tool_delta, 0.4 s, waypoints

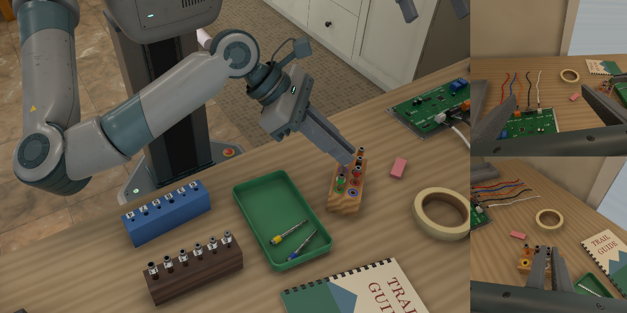R 166 529 507, 71 67 -22, -31 2 -95, 10. L 376 415 771, 23 54 -81, -90 -19 -39, 128. Camera 650, -3 72 69, 100 4 0

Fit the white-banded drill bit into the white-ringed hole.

R485500513499500499499 L500500500500500500500
